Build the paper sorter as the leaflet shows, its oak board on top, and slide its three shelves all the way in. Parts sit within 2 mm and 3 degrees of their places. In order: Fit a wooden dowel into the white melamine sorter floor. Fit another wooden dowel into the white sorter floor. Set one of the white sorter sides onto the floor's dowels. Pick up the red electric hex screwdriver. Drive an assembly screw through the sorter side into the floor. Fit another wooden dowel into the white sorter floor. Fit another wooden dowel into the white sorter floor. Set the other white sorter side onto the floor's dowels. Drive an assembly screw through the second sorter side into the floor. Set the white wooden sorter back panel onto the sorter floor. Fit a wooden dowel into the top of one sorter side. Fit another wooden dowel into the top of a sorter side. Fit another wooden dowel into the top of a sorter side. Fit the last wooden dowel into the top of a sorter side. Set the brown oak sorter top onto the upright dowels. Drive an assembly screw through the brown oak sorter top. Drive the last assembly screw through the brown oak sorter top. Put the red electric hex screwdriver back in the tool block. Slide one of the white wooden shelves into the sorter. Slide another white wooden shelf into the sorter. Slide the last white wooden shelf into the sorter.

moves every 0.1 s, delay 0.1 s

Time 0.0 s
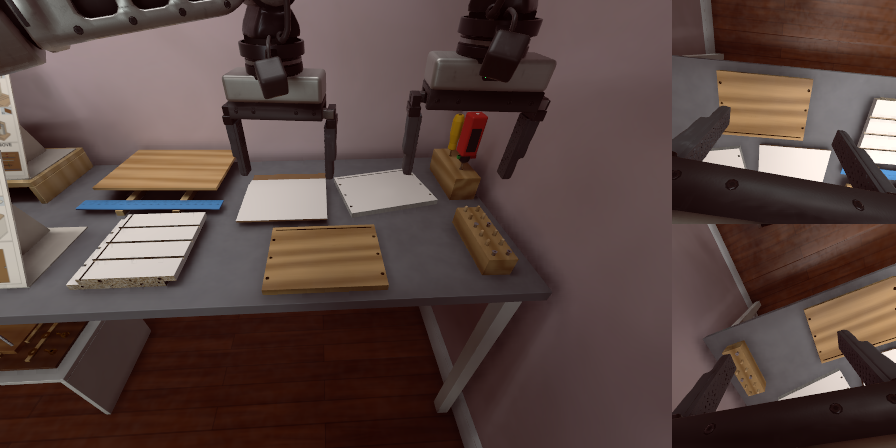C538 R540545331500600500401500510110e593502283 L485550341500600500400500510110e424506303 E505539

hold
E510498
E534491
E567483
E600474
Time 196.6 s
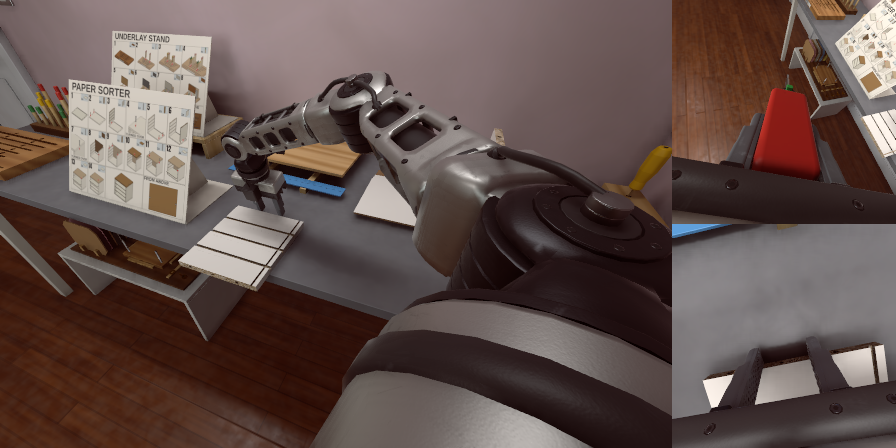C539 R462611398510597523593500463045e513532348 L397511231447562557573500568042e408515141 E445540

R502471495506507500500
R500468488509511500500
R496464479514515500500
R491462472518518501500
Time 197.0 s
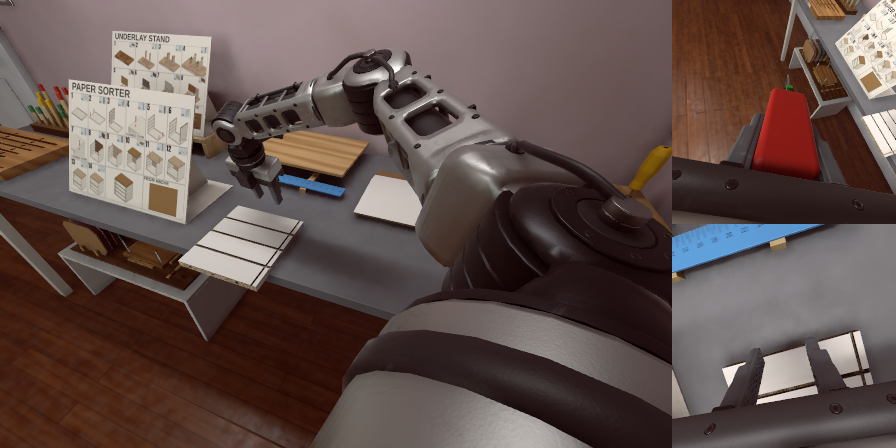C539 R463599395512595530589503454045e518525348 L397511231447562557573500568042e408515141 E445540

R485465466520519503500
R480470461521519504500
R476478457521518504500
R473484456522518506500
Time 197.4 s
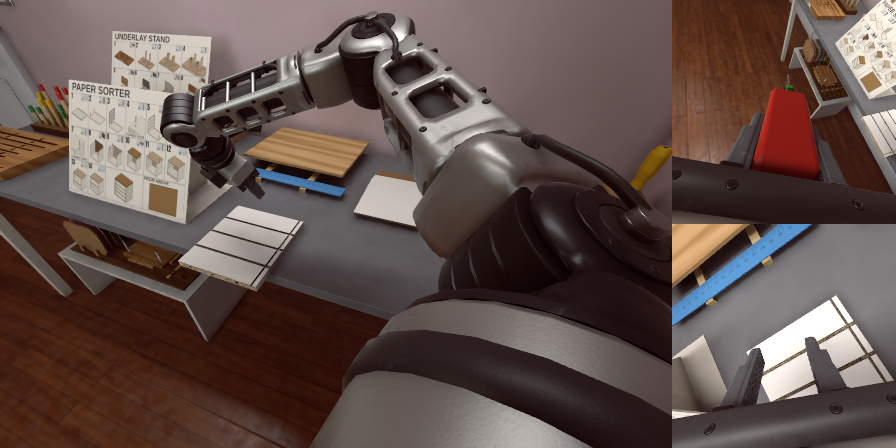C539 R456584381520583552573522436045e514517346 L397511231447562557573500568042e408515141 E445540

R472492456522517507500
R471497455522516508500e446502472
R470503456523515509500e444506465
R470509456524513510500e445516460
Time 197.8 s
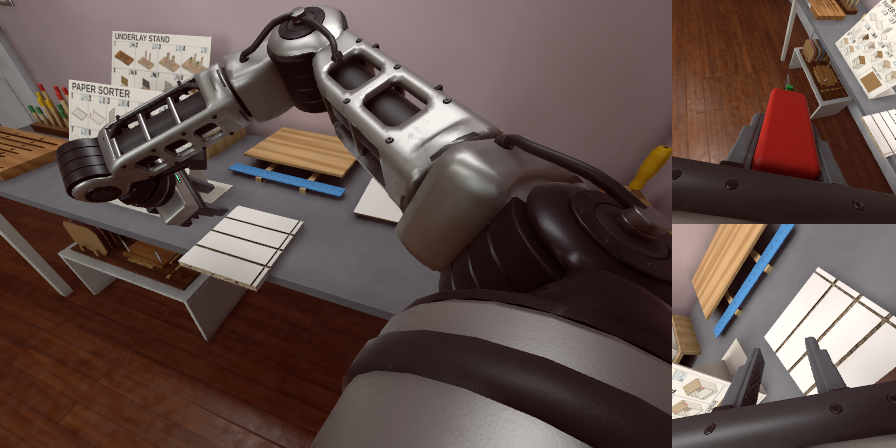C539 R444579362528565571553551432045e493516338 L397511231447562557573500568042e408515141 E445540

R472517458524512511500e451528458
R476523461523510512500e456535455
R482531466524509512500
R489538473524507513500
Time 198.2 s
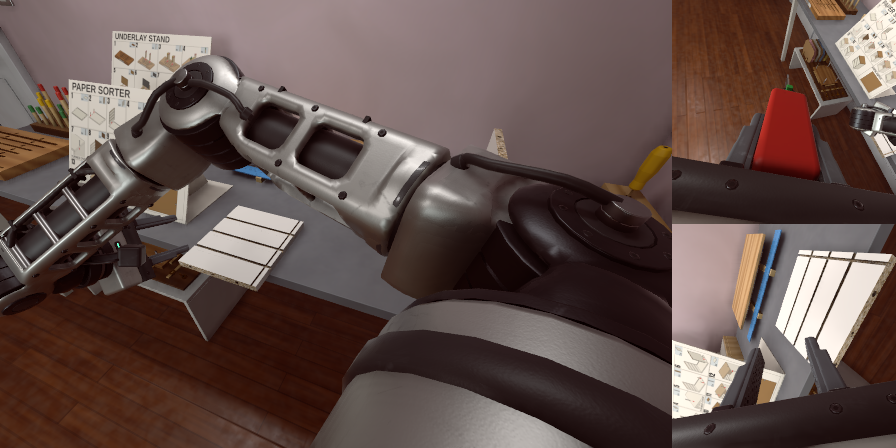C539 R432585344534542584531579448045e471526320 L397511231447562557573500568042e408515141 E445540

R502543485524505513500
R514543497524504513500
R521537507521503512500e502543483
R522529512518501510500e506531490
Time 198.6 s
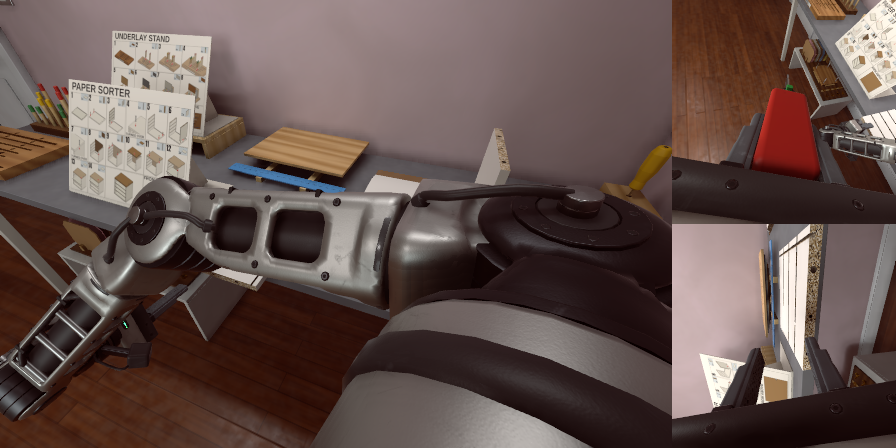C539 R432603337537515591511597479045e464549304 L397511231447562557573500568042e408515141 E445540

R517519511512500507500e506520496
R511512507507500504500
R505505504503500502500
R502501501
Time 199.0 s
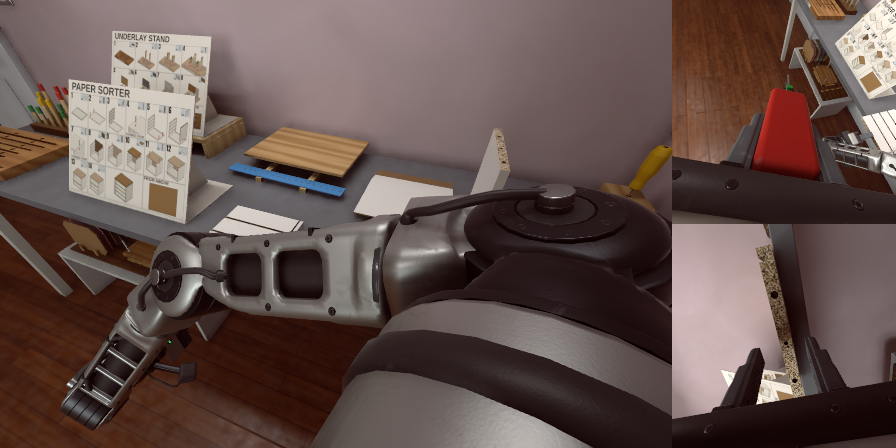C539 R439612341538501593500600499045e467559301 L397511231447562557573500568042e408515141 E445540

hold
R501500500500500500500
hold
R501500501
R503500505
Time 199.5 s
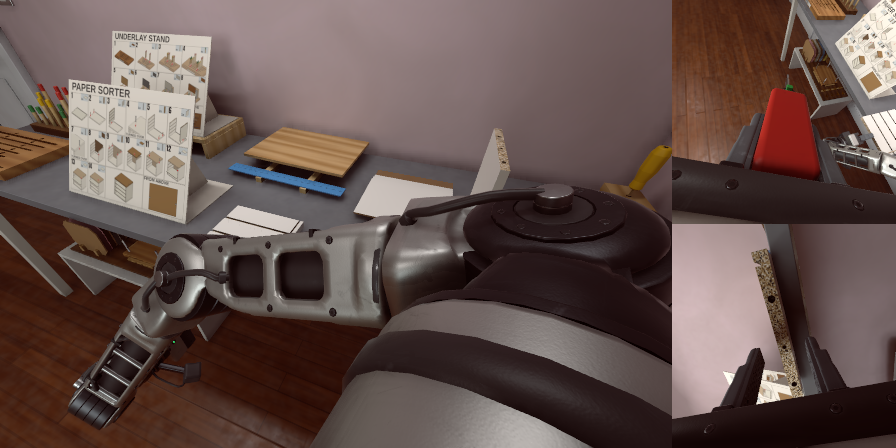C539 R440612341537500593500600500045e467560302 L397511231447562557573500568042e408515141 E445540

R505500510
R507500515
R507500517e507499516
R508500521e509500518
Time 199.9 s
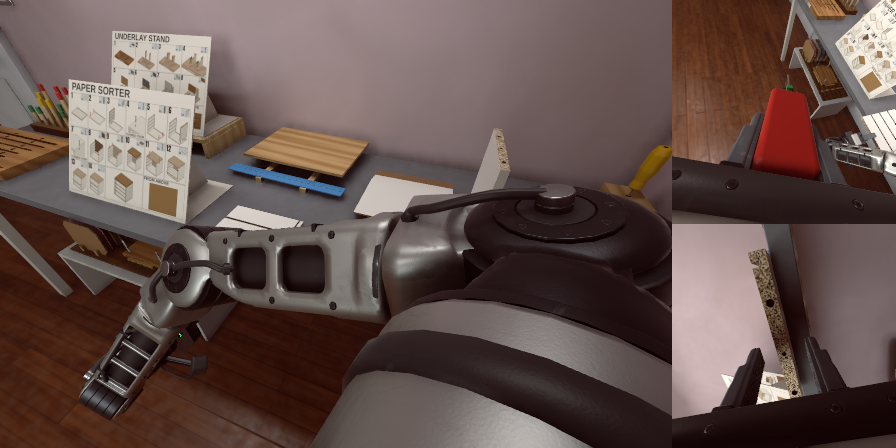C539 R442612345537500593500600500045e468559305 L397511231447562557573500568042e408515141 E445540

R509500522e510500518
R507499518e508499514
R505500511
R502500505
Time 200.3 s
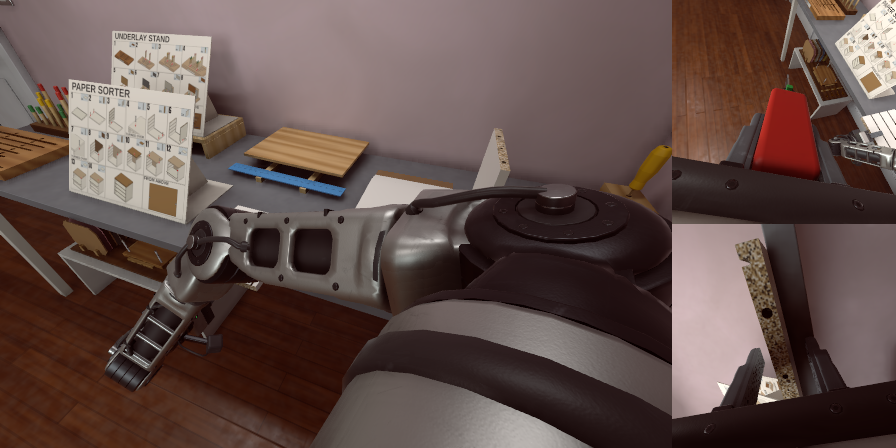C539 R445612354538500593500600500045e472559312 L397511231447562557573500568042e408515141 E445540

R500500502
hold
hold
R500500500500500500460
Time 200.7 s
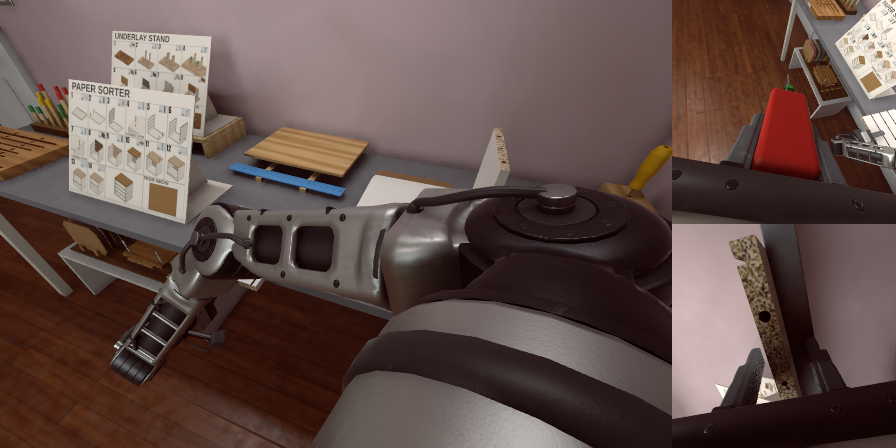C539 R446612355537500593500600500045e472558313 L397511231447562557573500568042e408515141 E445540

R500500500500500500460
R500500500500500500470
hold
hold
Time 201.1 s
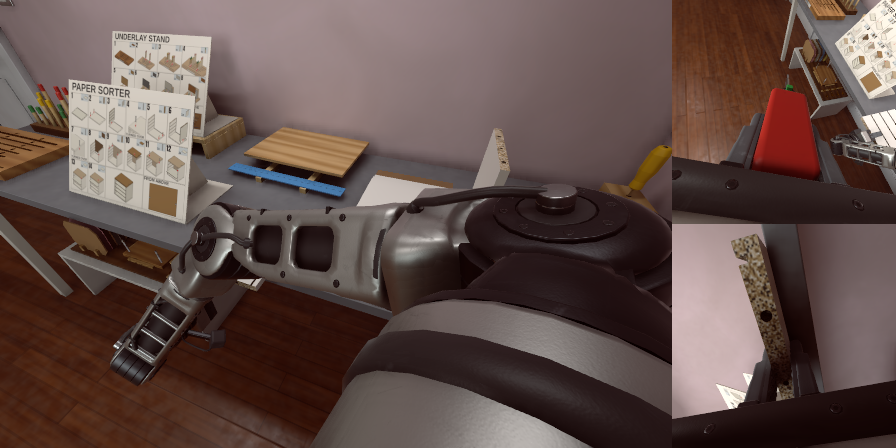C539 R445612355537500593500600500015e472558313 L397511231447562557573500568042e408515141 E445540

R500498500
R500493500
R500485500
R499476501e496477507
R497469504e495470506
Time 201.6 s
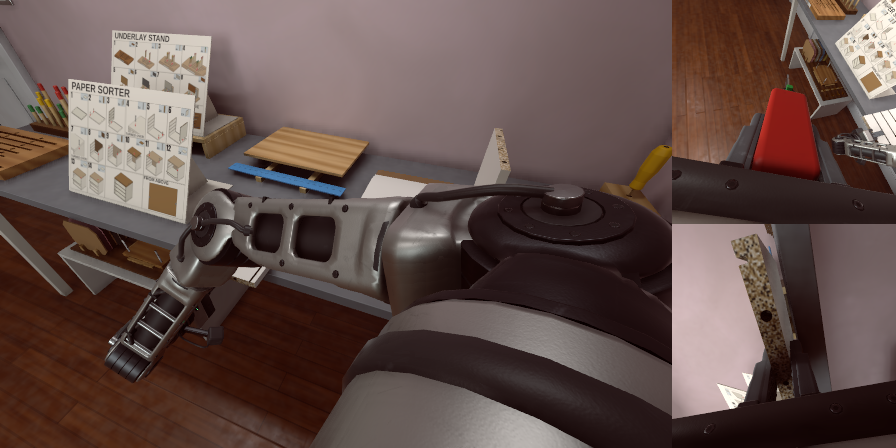C539 R445608355537502593499600499015e472555315 L397511231447562557573500568042e408515141 E445540

R493463507e495467505
R491455511e497465507
R488448513e499462507
R486444514
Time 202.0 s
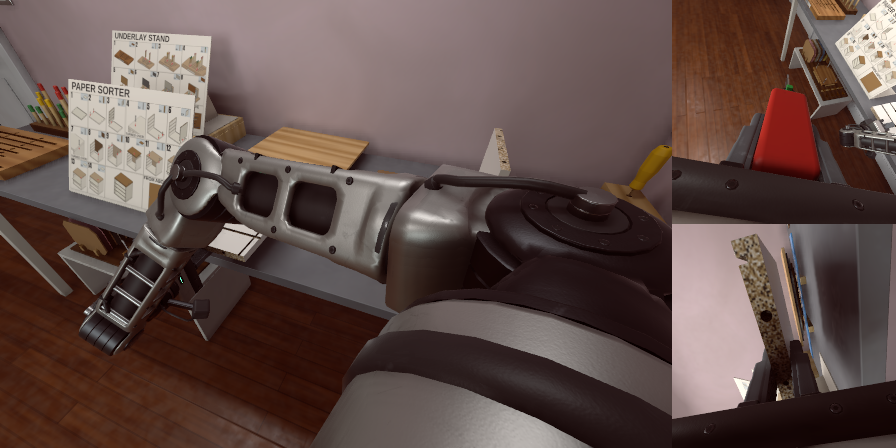C539 R442591359537501593499600499015e471541318 L397511231447562557573500568042e408515141 E445540

R485442515
R485441515
R485441515e504465499
R486441515e503467496
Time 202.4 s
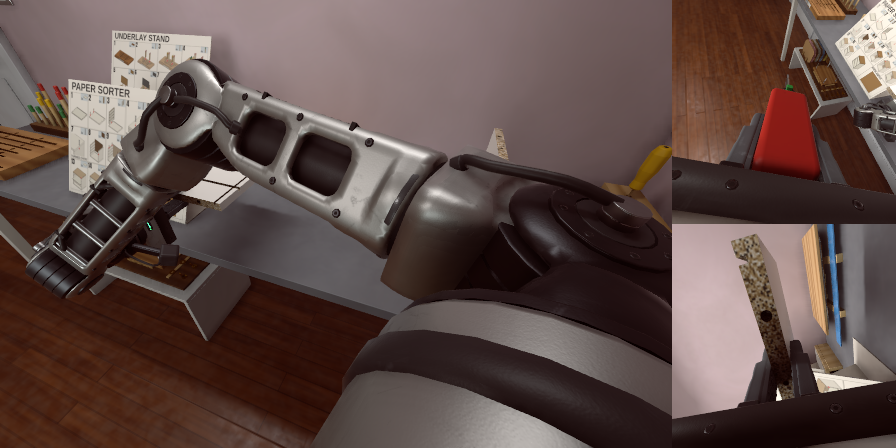C539 R436567365538501593499600499015e472525321 L397511231447562557573500568042e408515141 E445540

R485441514e503471495
R485441514e503475494
R485443514
R487449513e502488496
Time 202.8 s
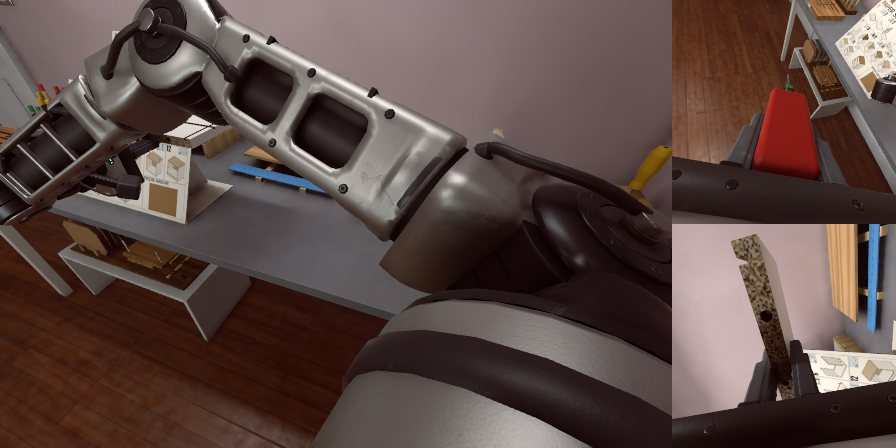C539 R429542372538501593499600499015e474512319 L397511231447562557573500568042e408515141 E445540

R489456511e501493497
R493469507e500497498
R496481504
R498492502
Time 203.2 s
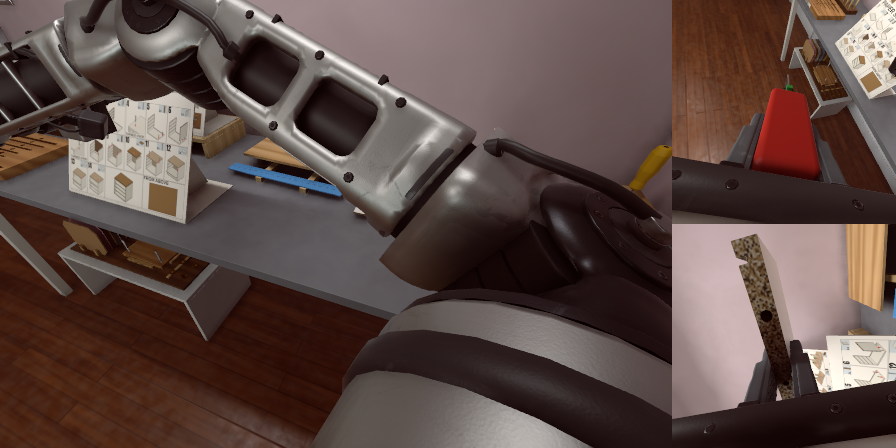C539 R425526376538501593499600499015e474508318 L397511231447562557573500568042e408515141 E445540

hold
hold
R501499499502500499500
hold
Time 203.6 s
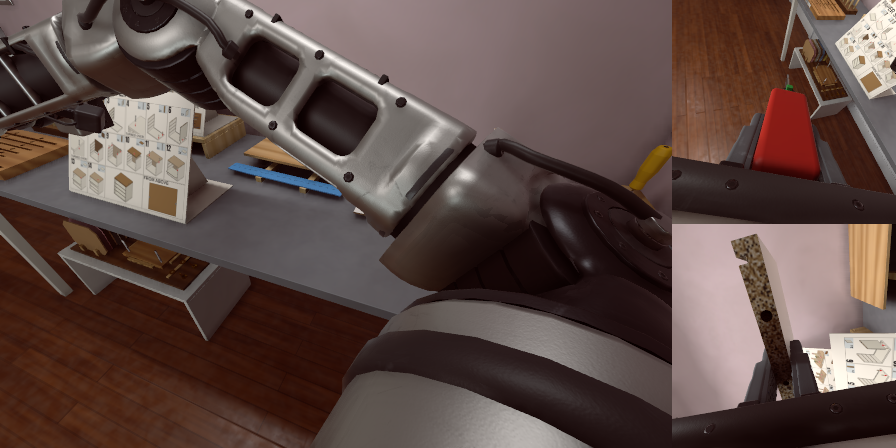C539 R425525376538501593499600499015e474508317 L397511231447562557573500568042e408515141 E445540

hold
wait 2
B499500497
B496500488
B492500474
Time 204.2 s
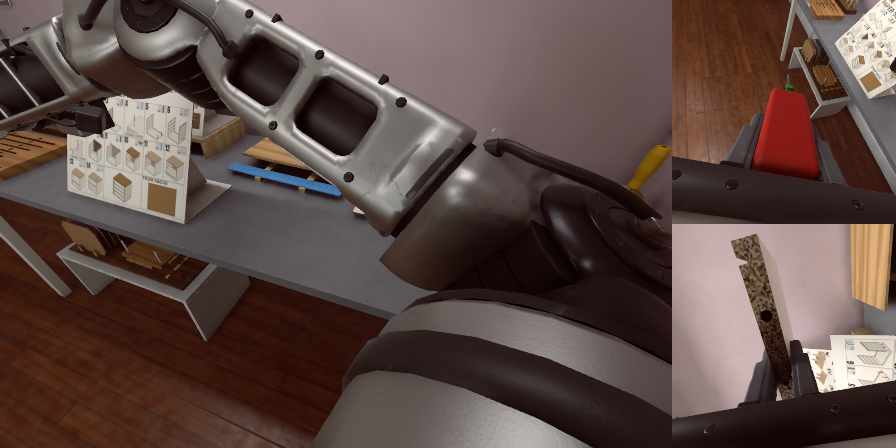C539 R425525376538500593500600500015e474507317 L397511231447562557573500568042e409515141 E445540

B487500461
R502498501 L502499501 B483501449
B480501440
R502498500 L501499500 B477502432
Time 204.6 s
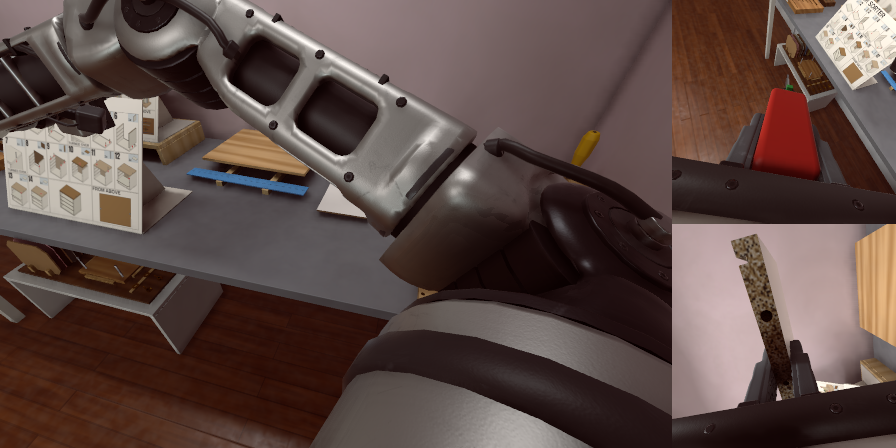C539 R425525377538500593500600500015e471507317 L397511231447562557573500568042e409515139 E445540

B476502428
B475502425
B475501425
R501499500 B476501428
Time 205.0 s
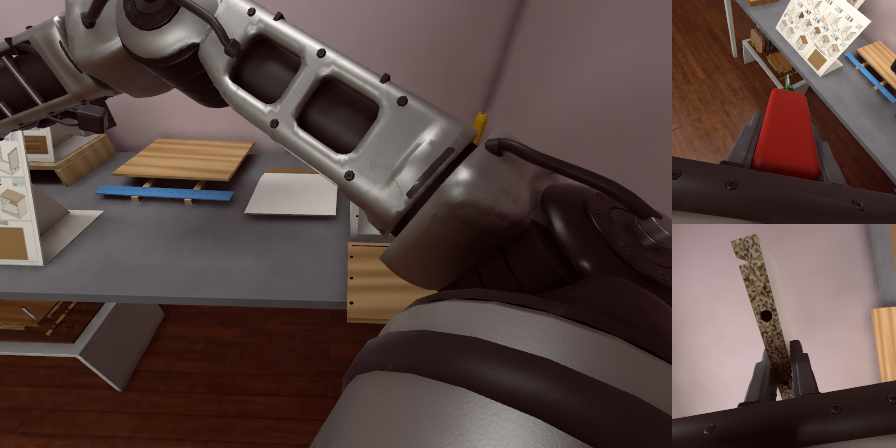C539 R426525377538500593500600500015e471507317 L397511231447562557573500568042e409515139 E445540

B478501433
B481502441
R499498499 B484501451
B488501462
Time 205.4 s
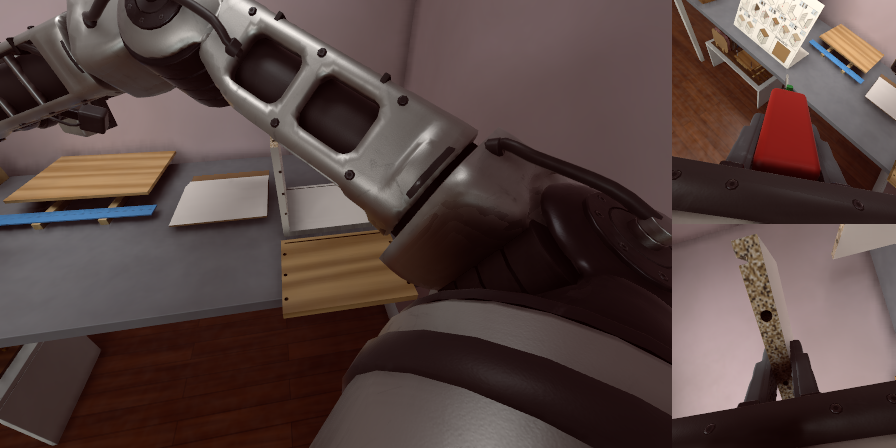C539 R426525377537500593500600500015e472507318 L397511231447562557573500568042e409515140 E445540

R498499499 L500499499 B492500475
B496500488
R498499498 L499499498
L500499498
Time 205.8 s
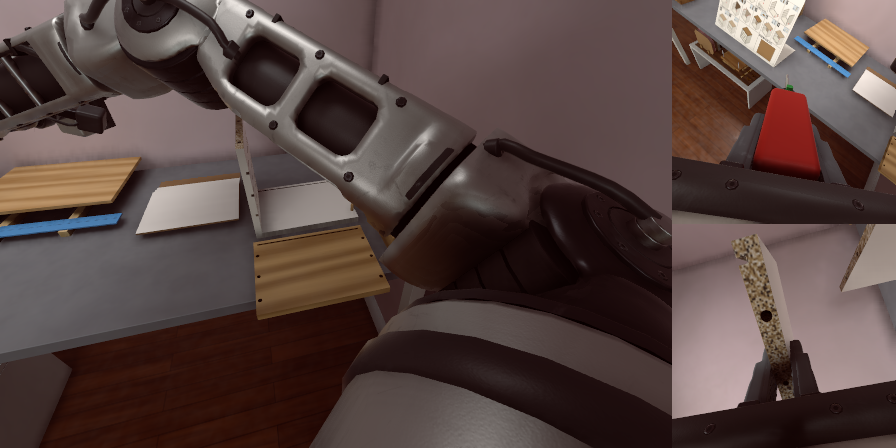C539 R425525377537500593500600500015e474508317 L397511231447562557573500568042e408515141 E445540

hold
hold
R501493500499500498500
R501485500495500496500
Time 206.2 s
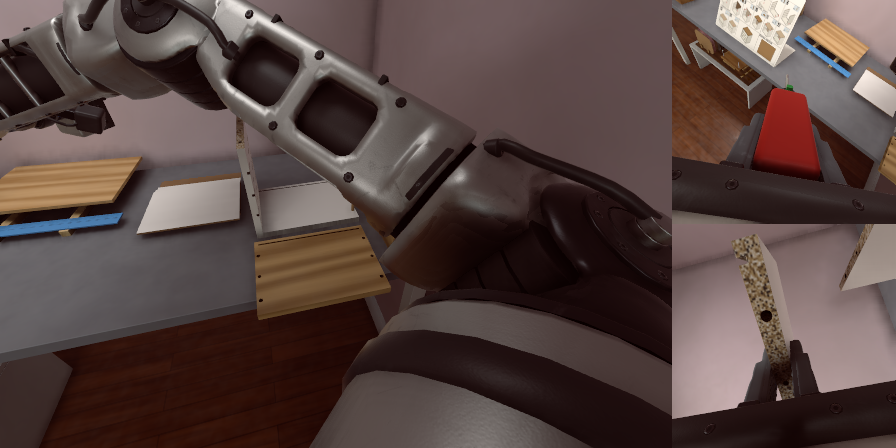C539 R425525376538501593500600499015e474508317 L397511231447562557573500568042e408515141 E445540

R504473501490499492500
R508463503485498489500
R516456507481497486500
R524455511479496485500
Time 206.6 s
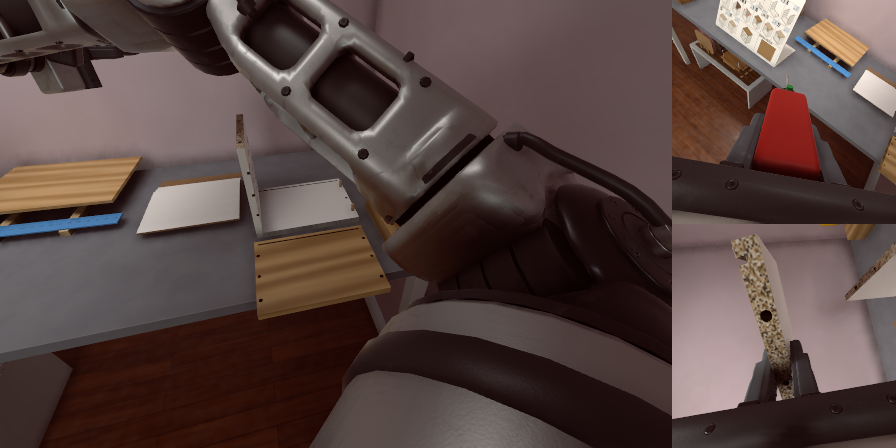C539 R428513377536515592513597479015e478501317 L397511231447562557573500568042e408515141 E445540

R533459516478495484500
R539466519478493484500e535474510
R545475521478491484500e540478514
R549483522478490485500e543484517
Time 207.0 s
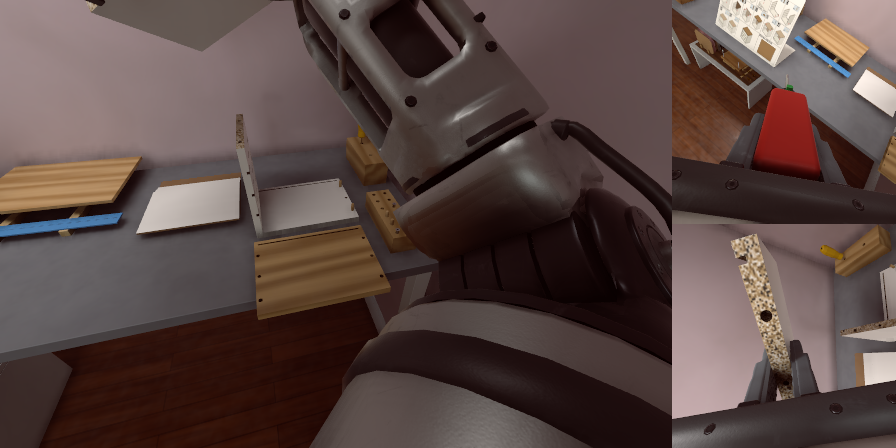C539 R442497384534539586536578450015e491488321 L397511231447562557573500568042e408515141 E445540

R551492524478489486500e544491519
R551499524478487486500e543496519
R551507524479485487500e543501519
R551513523479484488500e542505517
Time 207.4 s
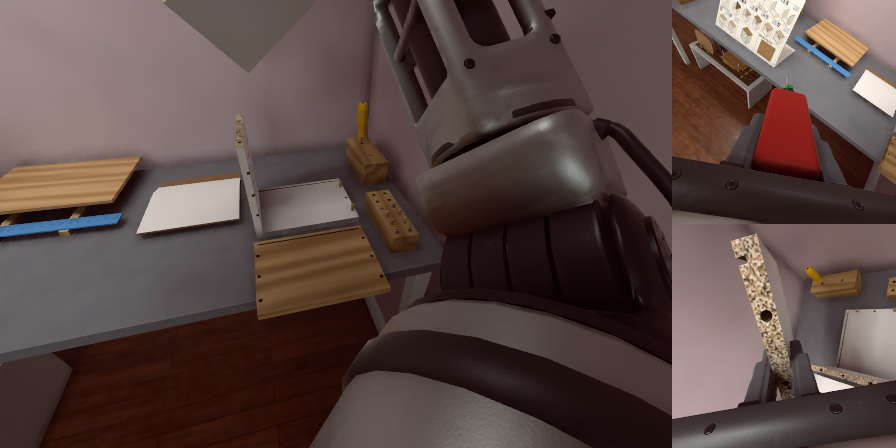C539 R465495394529561573560548436015e510484329 L397511231447562557573500568042e408515141 E445540

R550520522479484489500
R547524521479483490500
R544530520480481491500
R541535518480480493500
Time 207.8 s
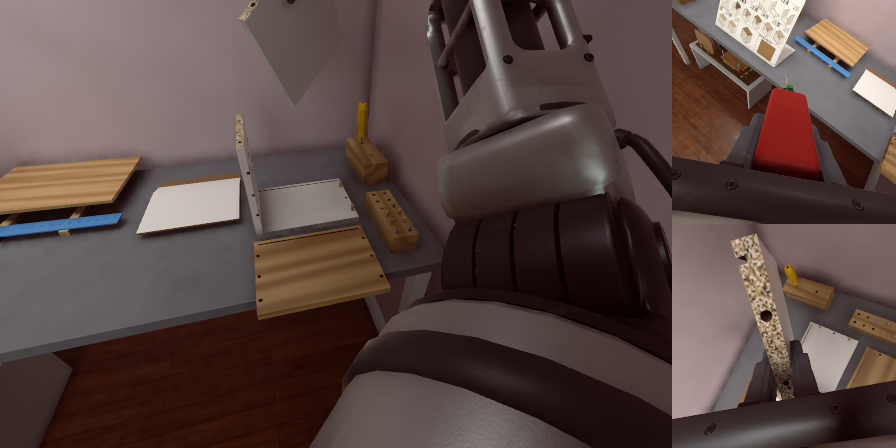C539 R486505404522580556581517443015e527488336 L397511231447562557573500568042e408515141 E445540

R538540516481479494500
R533544513481478495500
R528548511481478496500
R524551509482478498500e512521509
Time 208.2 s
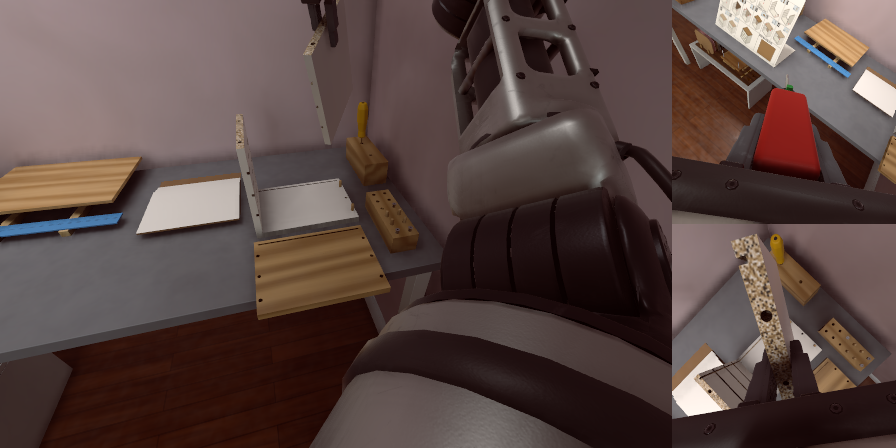C539 R501524410514593535595497470015e539498341 L397511231447562557573500568042e408515141 E445540

R519553506483477499500e509521508
R514554503483476501500e503521508
R509550501485478502500e498520508
R505543500488482502500e495517506
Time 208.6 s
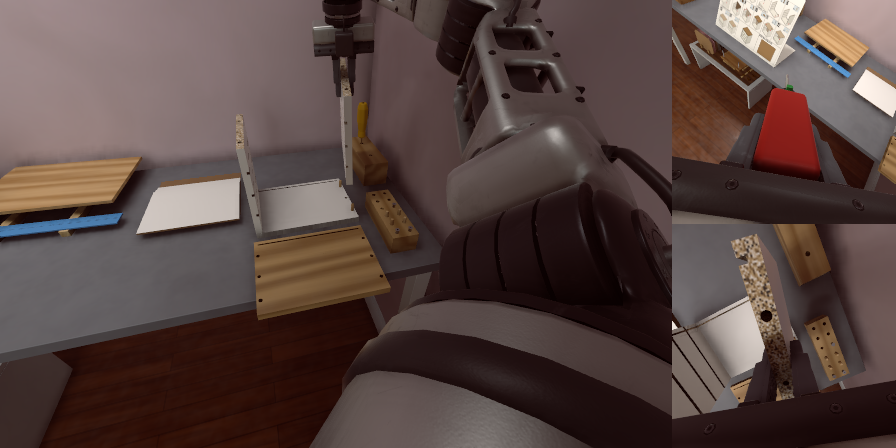C539 R509548412504599512600495506015e543508345 L397511231447562557573500568042e408515141 E445540

R502530499492487502500e494512505
R500517499495492501500e493506503
R500506499
R500501499500499500500
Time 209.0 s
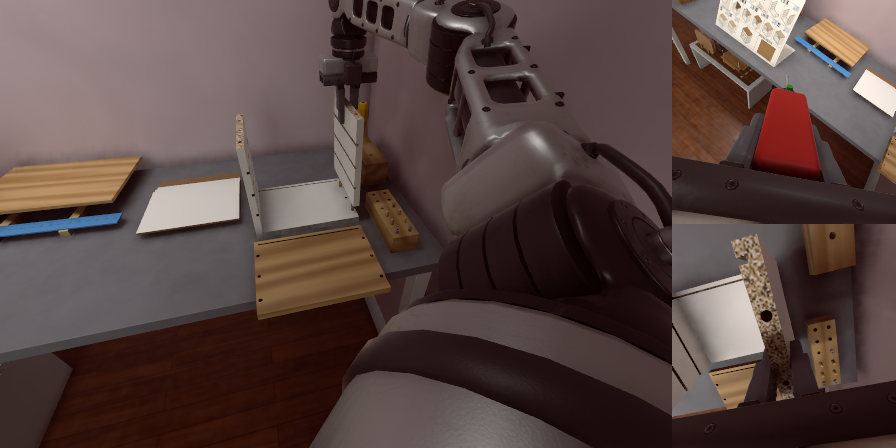C539 R510560412501600501597499523015e541514347 L397511231447562557573500568042e408515141 E445540

hold
hold
R500497500499500501500
hold
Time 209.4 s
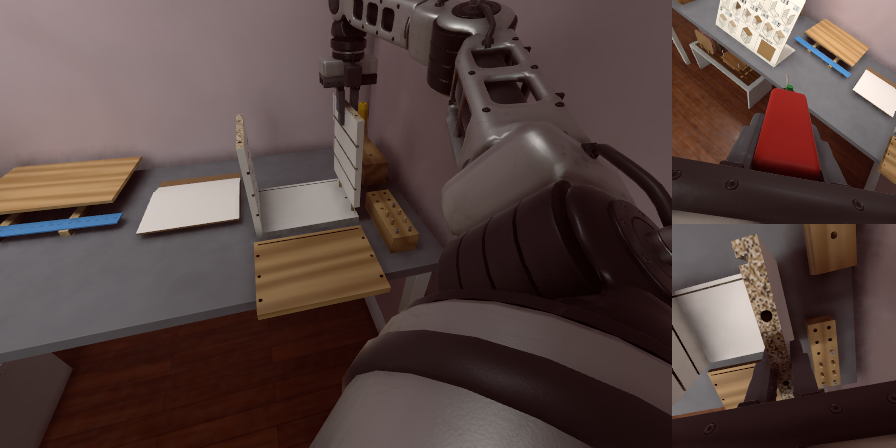C539 R510560412500600501597499523015e541514347 L397511231447562557573500568042e408515141 E445540

R500500500
R500502500
R501503501499500500500
R501504501499499501500
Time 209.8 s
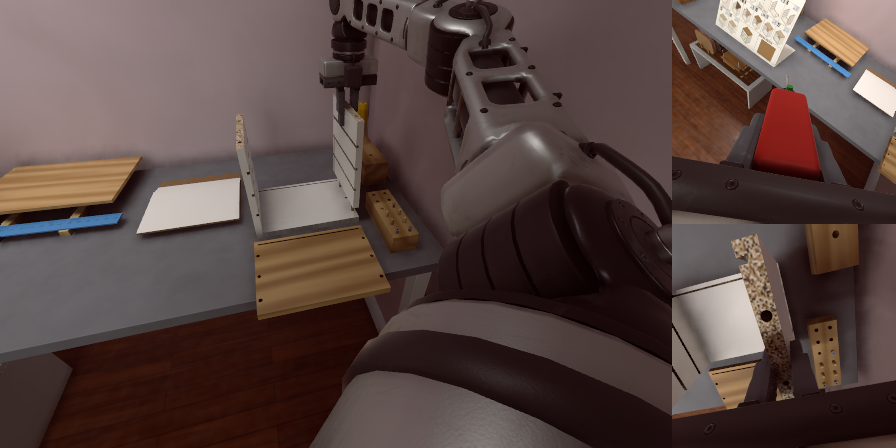C539 R510561412500600500597500524015e541515347 L397511231447562557573500568042e408515141 E445540

R500503501
R500501501
R500500500
R499500499
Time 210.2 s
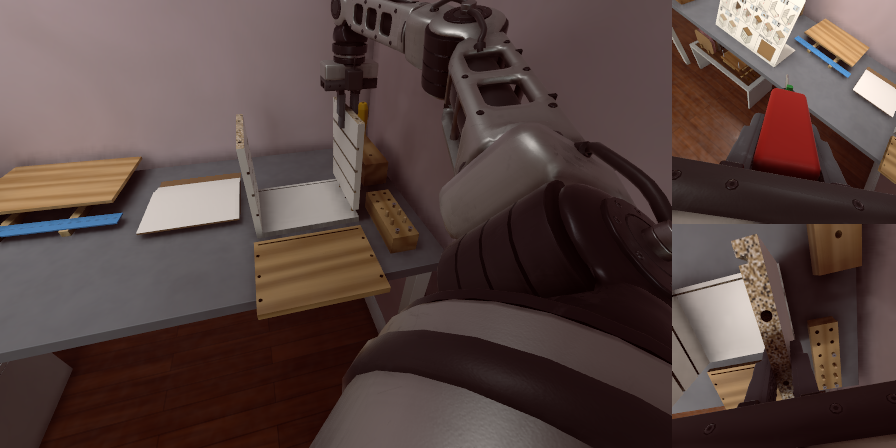C539 R510562413499600500597501525015e540515347 L397511231447562557573500568042e408515141 E445540

hold
R500499498
R501500498
R502500499
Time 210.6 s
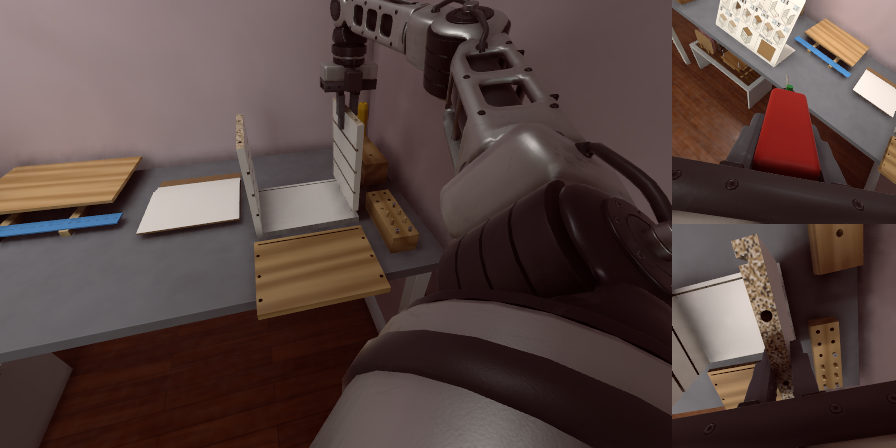C539 R510563412499600500597501524015e540516347 L397511231447562557573500568042e408515141 E445540

R502500500
R501501501
hold
hold
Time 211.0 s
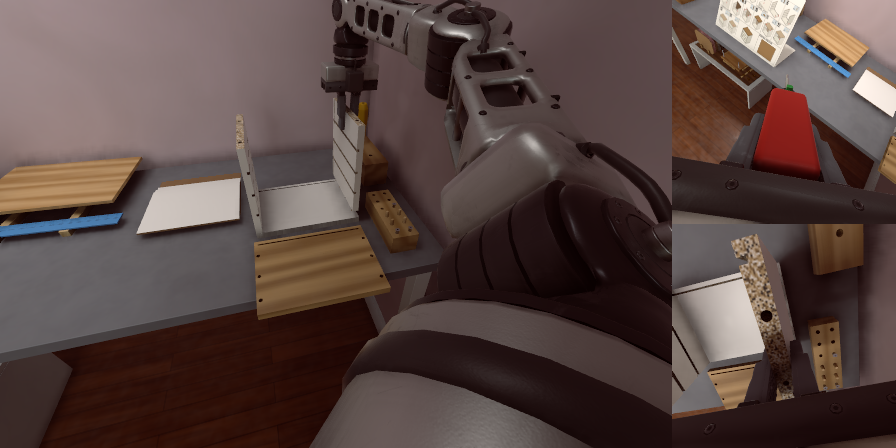C539 R510563413498600500597502525015e541516348 L397511231447562557573500568042e408515141 E445540

R500503500
R500507500
R500509500
R501512501
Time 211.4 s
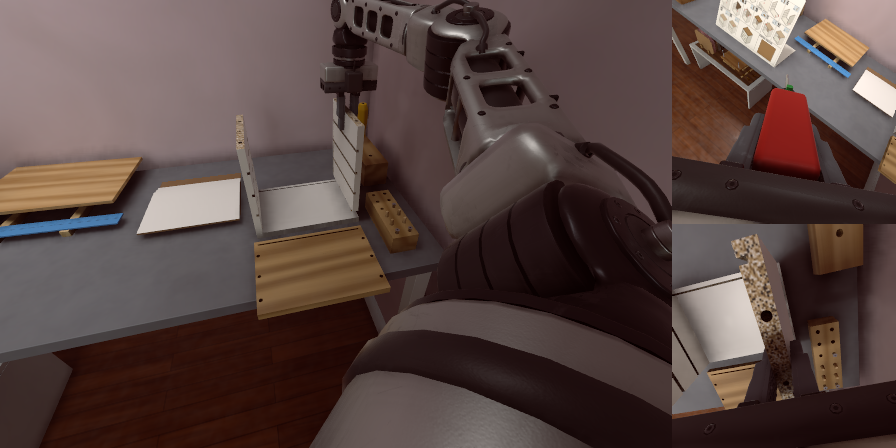C539 R510563413499600500597501525015e540516348 L397511231447562557573500568042e408515141 E445540

R501513501
hold
hold
hold
